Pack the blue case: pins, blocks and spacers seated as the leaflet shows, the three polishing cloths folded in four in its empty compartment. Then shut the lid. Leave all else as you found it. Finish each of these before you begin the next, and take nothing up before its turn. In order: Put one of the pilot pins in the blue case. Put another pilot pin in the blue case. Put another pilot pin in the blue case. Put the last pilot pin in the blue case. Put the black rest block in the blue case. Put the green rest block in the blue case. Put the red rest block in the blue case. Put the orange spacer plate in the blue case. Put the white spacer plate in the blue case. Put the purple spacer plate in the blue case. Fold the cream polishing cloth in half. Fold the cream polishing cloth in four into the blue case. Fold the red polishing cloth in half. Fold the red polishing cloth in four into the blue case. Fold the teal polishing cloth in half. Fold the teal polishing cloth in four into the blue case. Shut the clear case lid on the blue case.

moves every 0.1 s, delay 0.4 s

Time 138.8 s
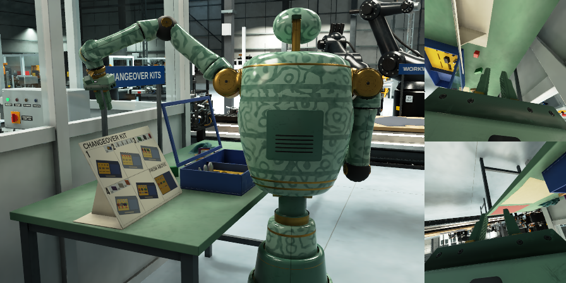C510 R622594736495565576400499494036e628597634 L395544665515595526407504538023e454468669

hold
hold
hold
hold
hold
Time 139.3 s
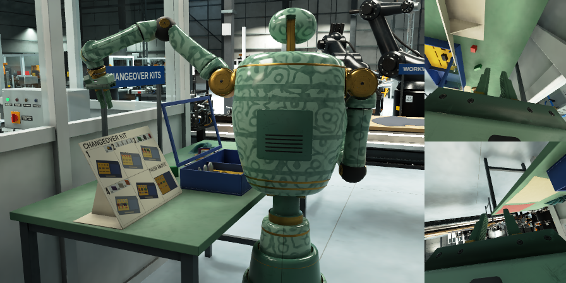C510 R624594734500565576400499500036e623597631 L393544676516595525410504544023e452468677

L502502504501501500521
L505505509502503500500
L508507514502505499500
L510510518503506499500
L513514522504508499500
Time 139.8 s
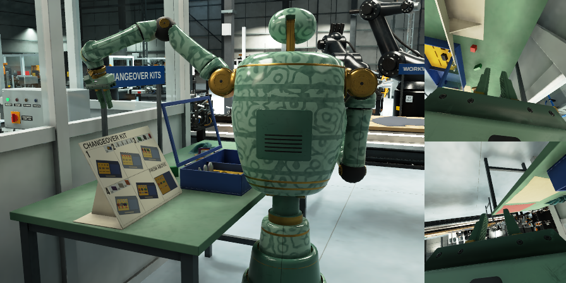C510 R624594734500565576400499500036e623597631 L393544677516595525410504544023e452468677

L516516525505509498500
L519517527505510498500
L520519527504511498500
L521520526504510498500
L521520526504510498500
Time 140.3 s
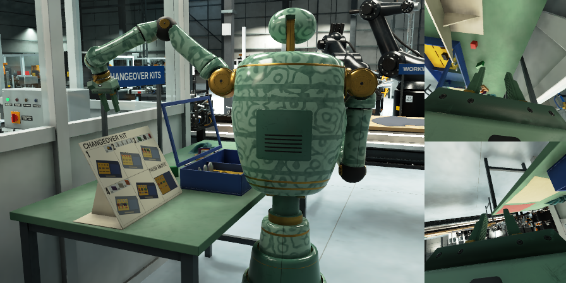C510 R624594734500565576400499500036e623597631 L398549685520594528415503552044e453468679

L522520524504510498500
L523521523503510498500
L523522522502510498500
L524522521502510498500
L524522519502510498500
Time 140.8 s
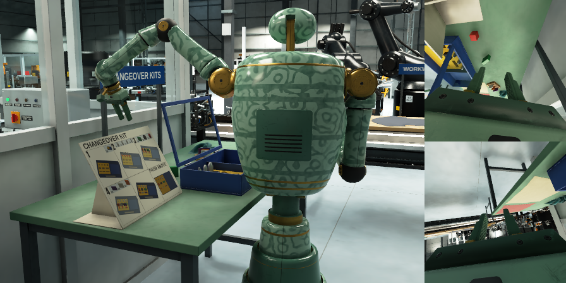C510 R624594734500565576400499500036e623597631 L409559699529591531426501568044e453469682

L525522518502510498500
L526523517501509498500e498510511
L526523517501509498500e498511512
L525523516501509499500
L525524515501509499500
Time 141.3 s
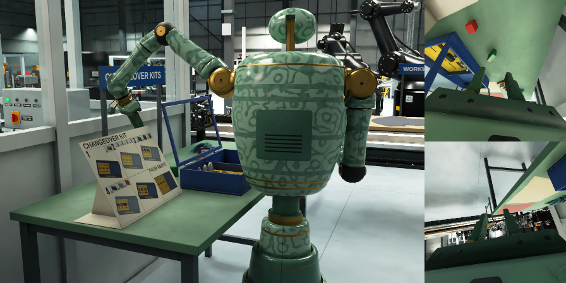C510 R624594734500565576400499500036e623597631 L421571711538588528441500580044e452472685

L525524514501509499500
L525525514501509499500
L524526514501508499500
L522528513500508499500
L520529512500507499500
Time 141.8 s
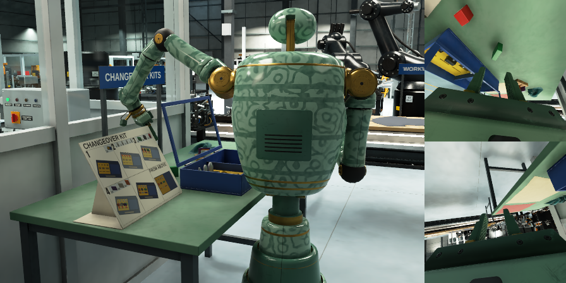C510 R624594734500565576400499500036e623597631 L435584720545586522455500590044e450478691

L517529510501506499500
L513526507501504499500
L508522505500503500500
L505517503
L502512501
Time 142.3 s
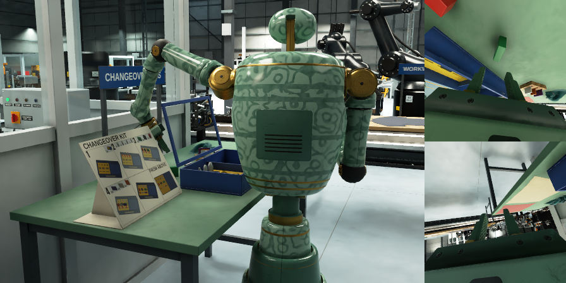C510 R624594734500565576400499500036e623597631 L446597727550585516469500595044e447489696

L500506500501500500500
L500502500
hold
hold
hold
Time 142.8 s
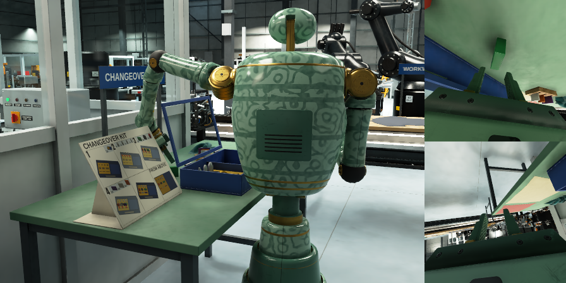C510 R624594734500565576400499500036e623597631 L452610730552585513475500597044e444499697

hold
L500502500
L501506500
L501511499
L501513499
L501514499
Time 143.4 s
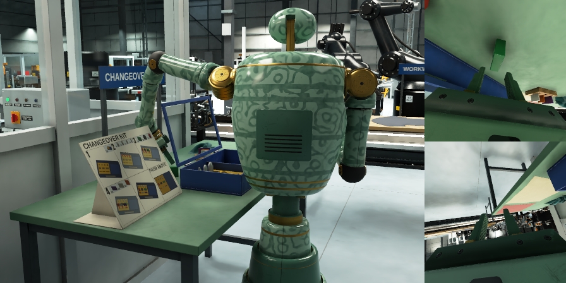C510 R624594734500565576400499500036e623597631 L452611730552584514475500597044e444499697

L501514500e499513503
L501512500e500510503
L501508500e499508501
L500504499e499503499
L499501499e499502499
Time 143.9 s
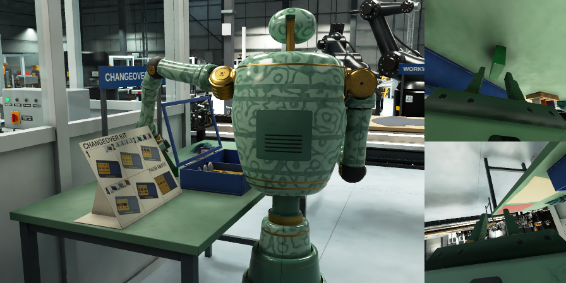C510 R624594734500565576400499500036e623597631 L452617730552584514475500597044e442505696

hold
hold
hold
hold
L501499500
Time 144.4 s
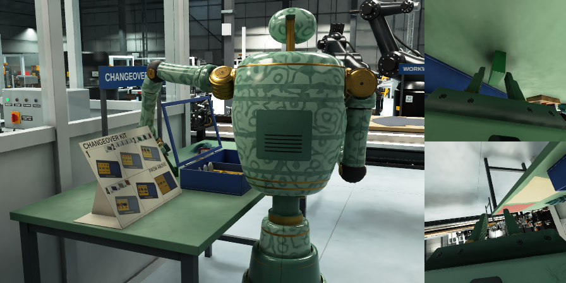C510 R624594734500565576400499500036e623597631 L452621730552584514475500597044e442508697

hold
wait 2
L500500500499500500460
L500500500499500500460
L500500500500501500474
hold
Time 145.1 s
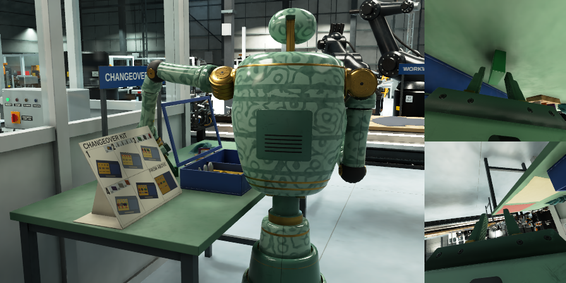C510 R624594734500565576400499500036e623597631 L452620730552585514475500597044e442508697

hold
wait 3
L500495499
L500491499500499500500
L499486499
L497481498500499500500
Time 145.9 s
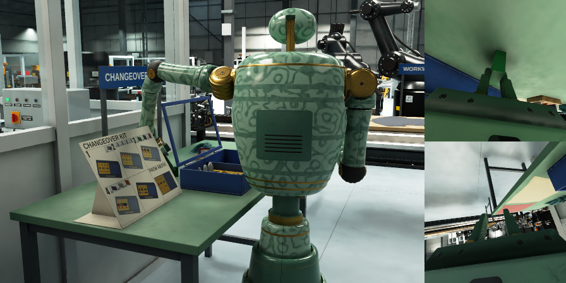C510 R624594734500565576400499500036e623597631 L452620730552585513475500597022e442508697

L495477497500498500500
L492474496500497501500
L489472493500496501500
L487471491500496500500
L485471490500495500500
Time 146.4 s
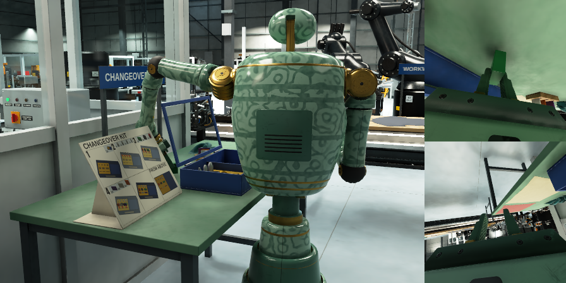C510 R624594734500565576400499500036e623597631 L452615730551585514474500597022e443503697

L484472490500494501500
L483474490500494501500
L482475489499494501500
L481475488499493500500
L481476488500493501500
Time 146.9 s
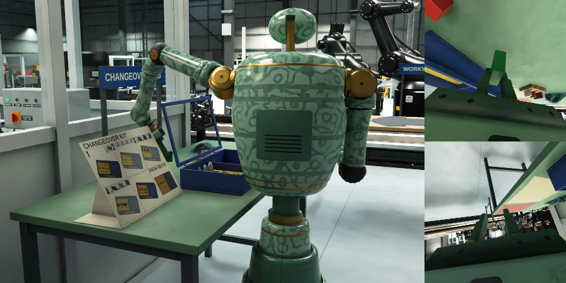C510 R624594734500565576400499500036e623597631 L445601726549585518467499594022e446490694

L480477487500493501500
L480477487499493501500e506488496
L479477487499493501500e505490497
L479477487499492501500
L479477486500492501500
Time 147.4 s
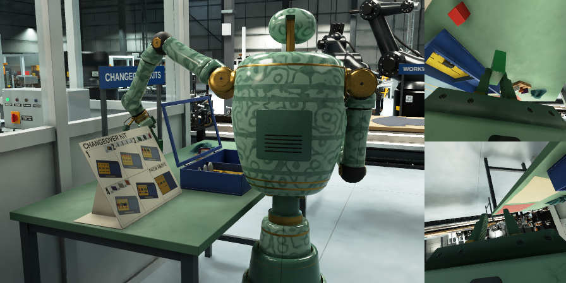C510 R624594734500565576400499500036e623597631 L436587720545586523455499589022e449480690

L479478485500492501500
L480479484499492501500
L480479484499492501500
L481478484499492500500
L480478483500491500500
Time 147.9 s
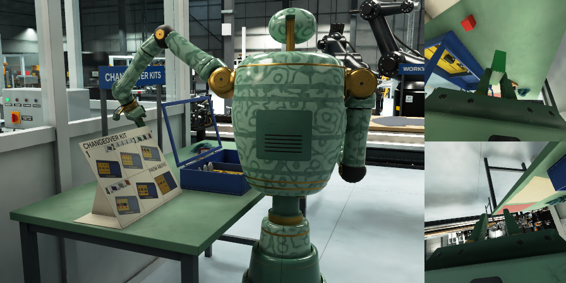C510 R624594734500565576400499500036e623597631 L424575713539587528443499582022e451474687

L481479482500491501500
L481479481500491501500
L482480481499491500500
L483480480499491500500
L483481479500491500500
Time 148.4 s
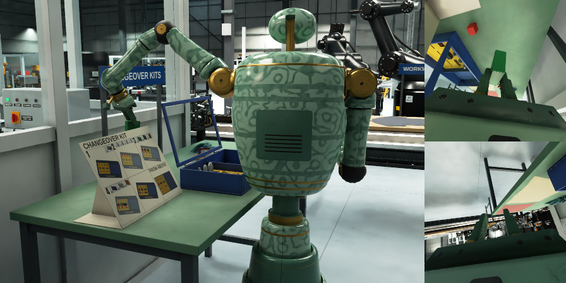C510 R624594734500565576400499500036e623597631 L413564705534588533431500572022e452470682

L483480478500490500500
L485482479500491500500
L487484480500492501500e499499495
L489486483500493500500
L491488486500494500500
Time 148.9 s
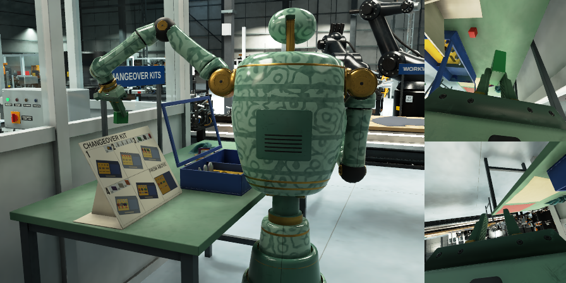C510 R624594734500565576400499500036e623597631 L404553694527589538419500559022e452468677

L494492489500495500500
L496494491500496500500
L498496496
hold
hold
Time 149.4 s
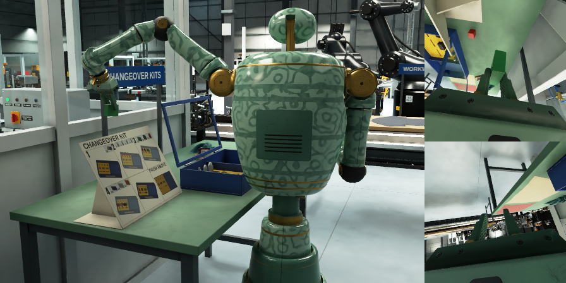C510 R624594734500565576400499500036e623597631 L397545684521589541412500547022e451468673

hold
L500499499
B500496500
B500487500
B501478500
B502470500
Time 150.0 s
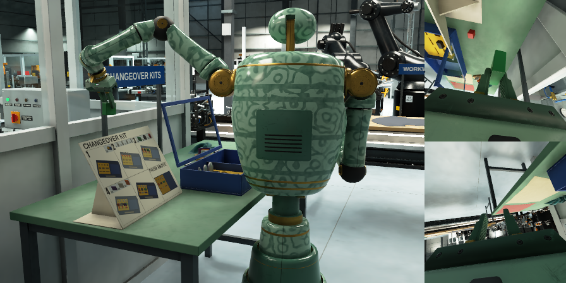C510 R624594734500565576400499500036e623597631 L395544682520589542410500544022e451468672

B502462500
B501454500
B502448500
B502444500
B502440500
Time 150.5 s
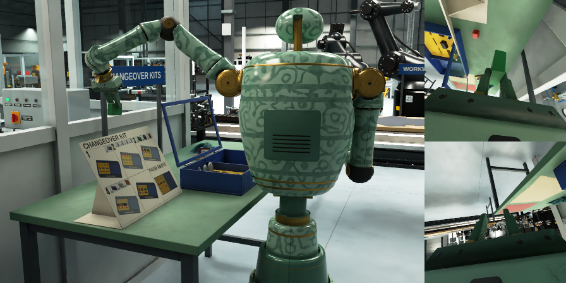C510 R633594732500565576400499500036e632597629 L404544680520589542410500544022e459468670

B502438500
L501499499 B503438500
B503439500
B502442500
B502445500
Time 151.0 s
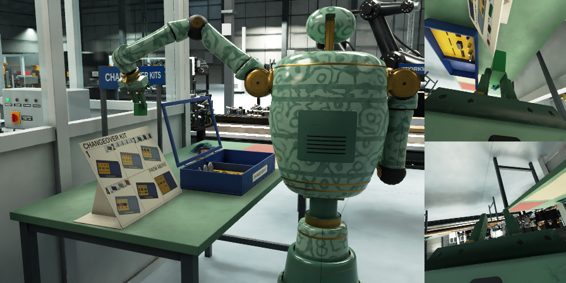C510 R660594726500565576400499500036e659597623 L431544674520589542410500544022e486468664

B502450500
B502457500
B501465500
B501473500
B501481500
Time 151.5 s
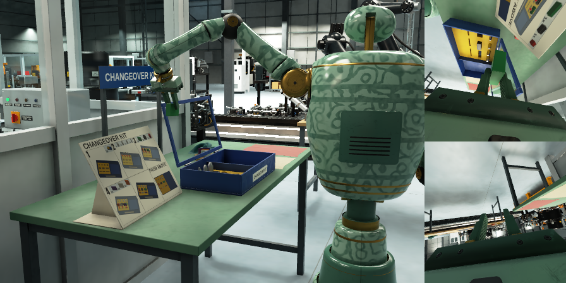C510 R689594720500565576400499500036e690597616 L460544668520589542410500544022e517468657

B500490500
hold
hold
hold
hold
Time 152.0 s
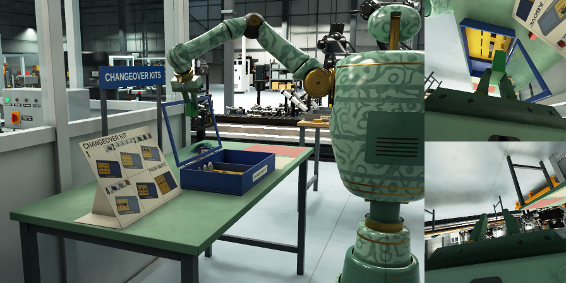C510 R708594715499565576400499500036e707597613 L480544664520589542410499543022e534468654

L501501502
L500505505
L499510508501500499500
L500512511
L502515515502500500500
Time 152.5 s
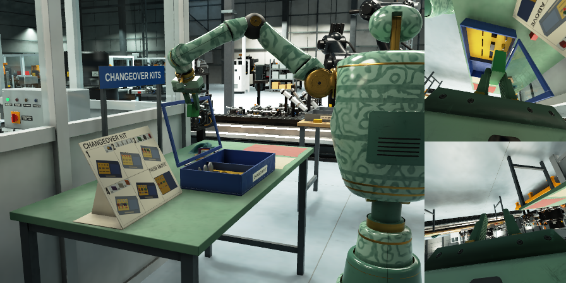C510 R709594715500565576400499500036e708597612 L480544664520589542410500544022e535468653

L503517517
L505519520501500500500
L506520522501500499500
L508520522502500499500
L510519522
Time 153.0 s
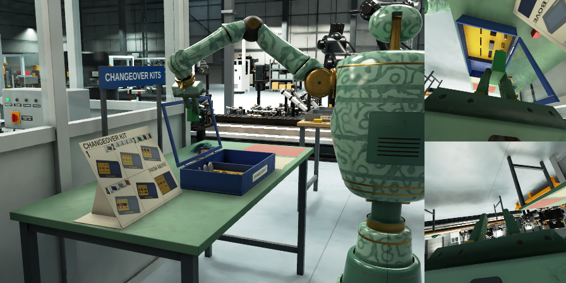C510 R709594715500565576400499500036e708597612 L480550669521588543410500544022e534470656

L512519522501499500500
L513518522
L514517521501499499500
L514516521
L515515521
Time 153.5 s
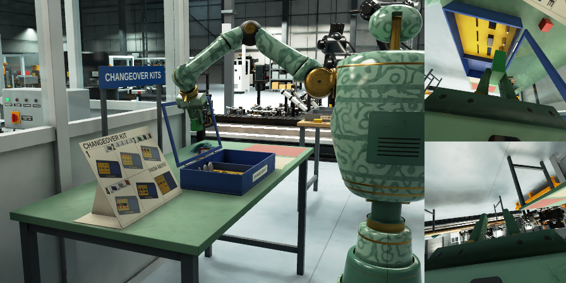C510 R709594715500565576400499500036e708597612 L484561680522586545410500544022e532474660

L517515521501500500500
L518515521
L517516520
L516517520501499500500
L516518519e500507510
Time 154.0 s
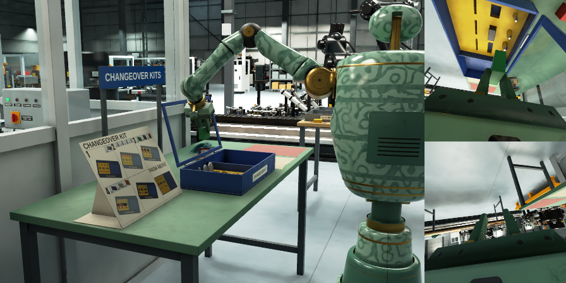C510 R709594715500565576400499500036e708597612 L491571692522586546409500542022e533475666

L515519518
L515521517
L513522516
L512524513500499499500
L510526512
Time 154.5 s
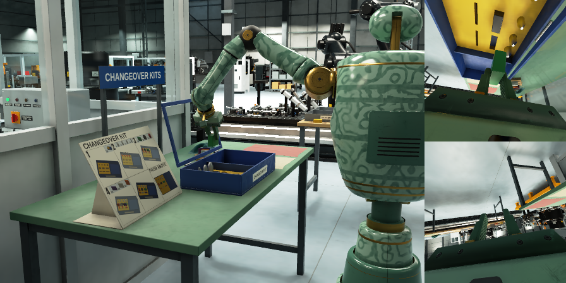C510 R709594715500565576400499500036e708597612 L500580704522585548409500542022e534478670

L509527510
L507526508501500500500
L505525505
L503522502
L501518501
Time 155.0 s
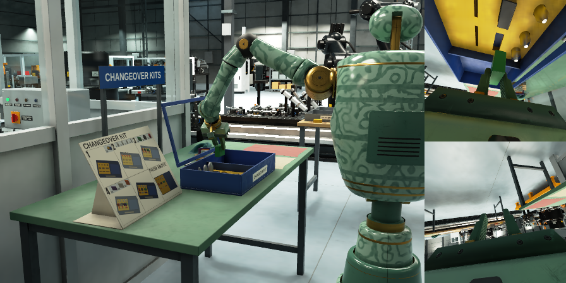C510 R709594715500565576400499500036e708597612 L507594712522585548409501541022e531485673

L501513500
L501508500
L500504500
L500501499
hold
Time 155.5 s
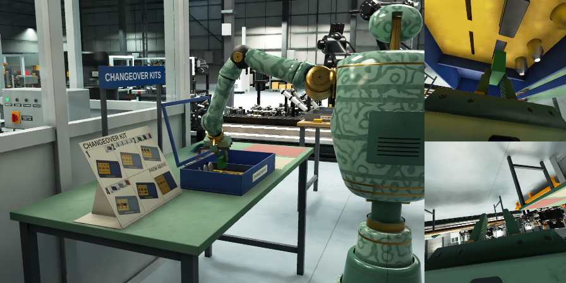C510 R709594715500565576400499500036e708597612 L509606715522584549409501541022e526496672

hold
hold
L500500500
L500502499499500499500
L500504499
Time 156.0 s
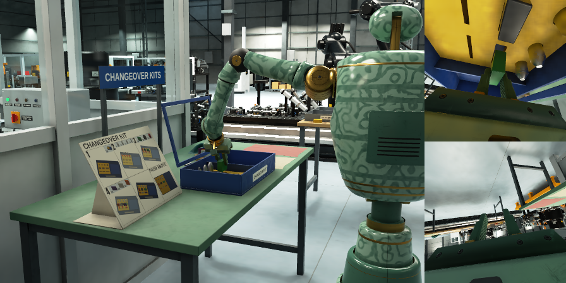C510 R709594715500565576400499500036e708597612 L509610715522584549409500541022e525498671

L500504500
L500504500
L501504499
L501503499
L500502500
L500502500
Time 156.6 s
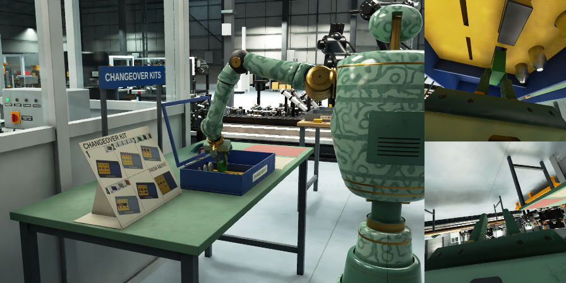C510 R709594715500565576400499500036e708597612 L509611715523585548409502541022e524500671

L500503500
L500504500
L500504499
L500504499
L500505500
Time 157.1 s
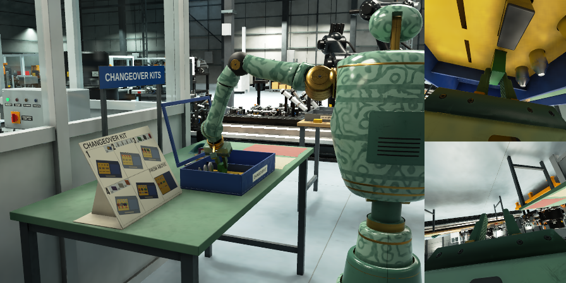C510 R709594715500565576400499500036e708597612 L509613715523585548409502541022e523501671

L500505500
L500505500
L500505499
L500504499
hold
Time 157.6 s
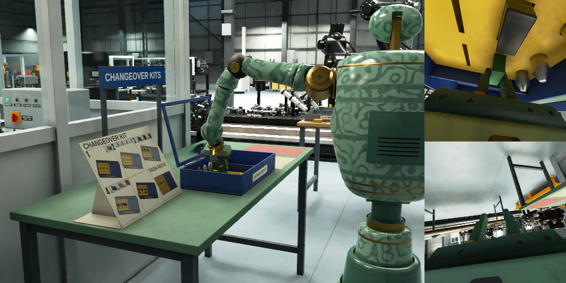C510 R709594715500565576400499500036e708597612 L509616715523585548409502541022e523504670

hold
L501500500500500500510
hold
hold
hold
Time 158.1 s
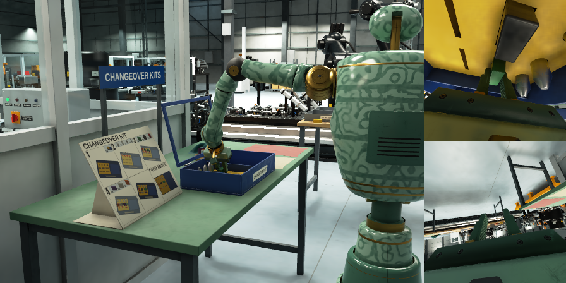C510 R709594715500565576400499500036e708597612 L509619715523585548409501541022e522507669

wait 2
L500494499
L499487499
L499480499
L499474499
L498467497
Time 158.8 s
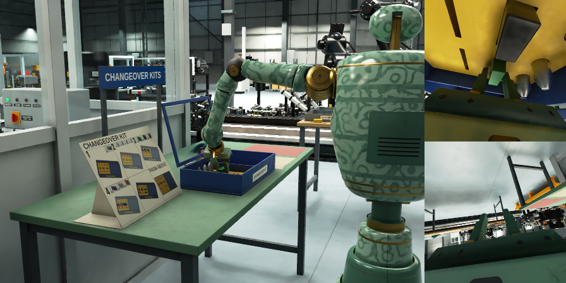C510 R709594715500565576400499500036e708597612 L509619715523585548409501541032e522507669

L496462495e515469508
L494460491
L492459489
L489460486500501500500
L486463483
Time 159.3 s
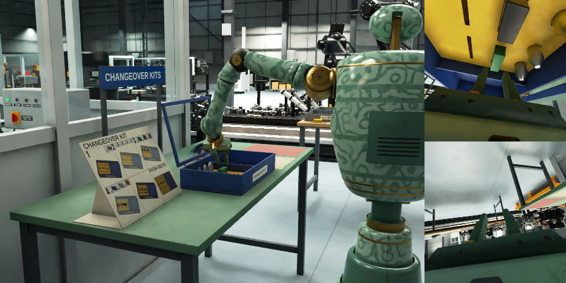C510 R709594715500565576400499500036e708597612 L508607714523585548409501541032e525496671

L483466480499501500500
L481468477
L480472474499501501500
L478475472
L477477470
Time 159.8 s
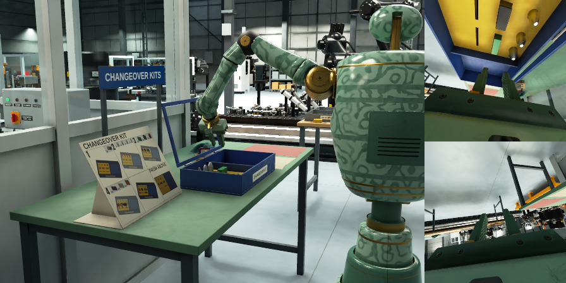C510 R709594715500565576400499500036e708597612 L503586707522585548409501541032e533481672

L477478470499501500500
L479477470
L481476469499501501500
L483474469
L485473470499501501500e500496490
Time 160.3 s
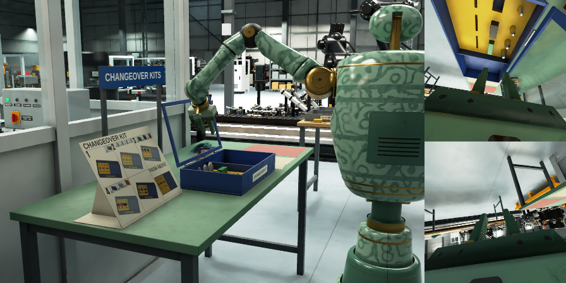C510 R709594715500565576400499500036e708597612 L492571694522586547409500542032e534475666

L489472470498500501500
L492472472498500501500
L495474476498501501500
L498478481
L500484486499500500500
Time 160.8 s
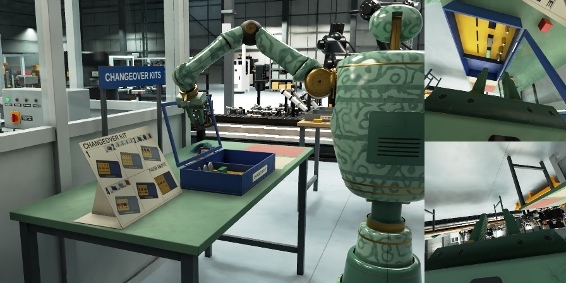C510 R709594715500565576400499500036e708597612 L482558677521587545410500543032e533473660

L501489490499500500500
L501494495
hold
hold
L500500500
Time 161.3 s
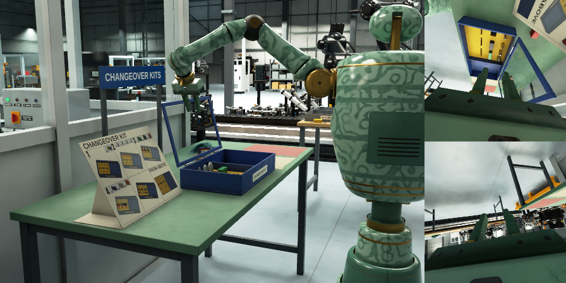C510 R709594715500565576400499500036e708597612 L480546666520588543410499544032e535469654

B500502500
B500507500
B499513500
B499518500
B499522500
B499527500
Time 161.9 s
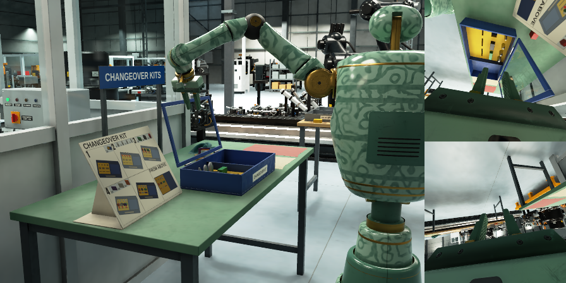C510 R708594715500565576400499500036e707597612 L480544664520588542410500544032e535468654

B499531500
B499535500
B499539501
B499542501
B498543500
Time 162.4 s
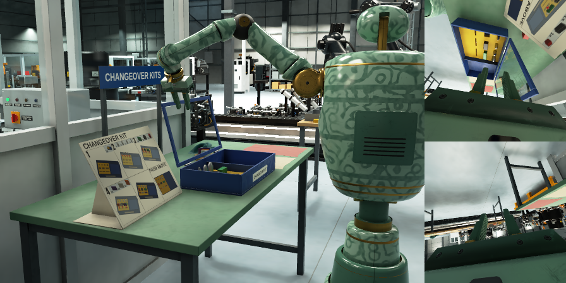C510 R699594717500565576400499500036e697597615 L470544666520589542410500544032e525468656

B498545500
B498546500
B498547500
B499546500
B499545501
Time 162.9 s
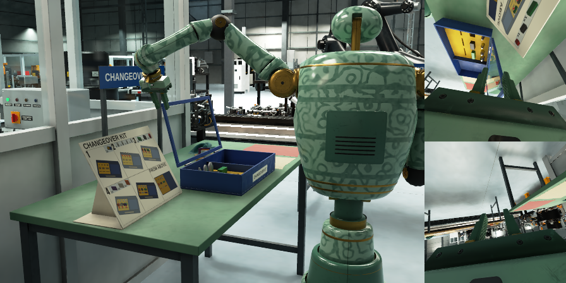C510 R676594722500565576400499500036e677597619 L447544671520589542410500544032e504468661

B498544501
B498542500
B499539500
B499535500
B499531500
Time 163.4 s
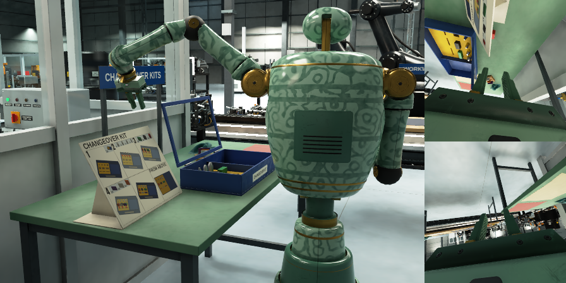C510 R651594728499565576400499500036e653597625 L423544677520589542410500544032e480468666

B499528500
B499523500
B499518500
B499513500
B500508500
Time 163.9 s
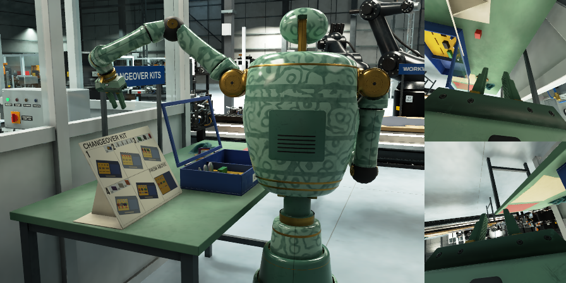C510 R633594732499565576400499500036e633597629 L404544681520588542410500544032e460468670

hold
hold
hold
hold
hold
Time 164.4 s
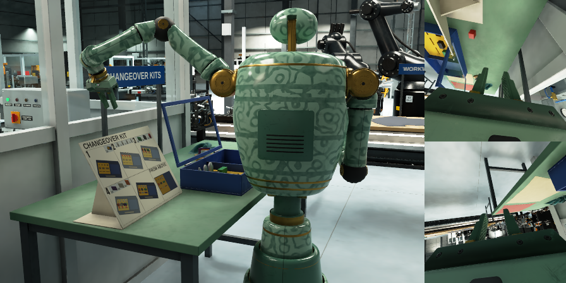C510 R625594734500565576400499500036e625597631 L396544682520588542410500544032e452468672

hold
hold
L502503503501502500518
L504507507502505499500
L506511512502507498500
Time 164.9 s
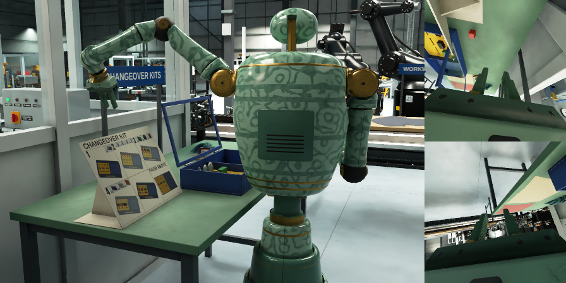C510 R625594734499565576400499500036e624597631 L396544682520588542410500544032e452468672

L507515516503509498500
L510519519504512498500
L512522520504515497500
L513523520504516497500
L514524520504516497500
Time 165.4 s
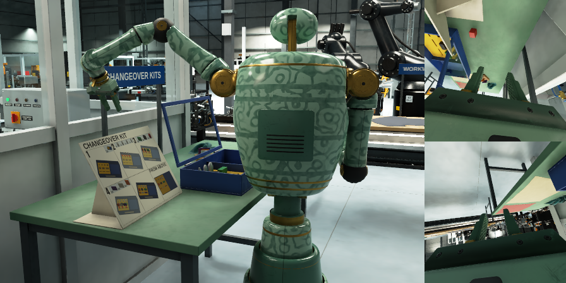C510 R625594734499565576400499500036e625597631 L398548686525587542414500551050e451470672

L515523518504517496500
L516523515503517496500
L516523513502517497500
L517522511502517497500
L517521508502517497500
